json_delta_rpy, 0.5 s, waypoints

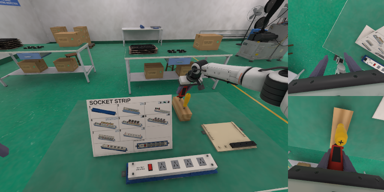R 693 -432 946, 42 -6 -90, 12 99 -1, 42. L 351 340 1108, 0 0 -100, 51 -86 0, 67. Base. Camera 155 -21 1391, 77 -19 -61, -24 -97 0

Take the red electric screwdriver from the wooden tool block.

{"right": {"position": {"x": -1.5, "y": 2.0, "z": 70.9}, "rotation": {"roll": 0.0, "pitch": -0.1, "yaw": 0.0}, "grip": 0.25}, "left": {"position": {"x": -0.6, "y": 0.3, "z": 0.2}}}
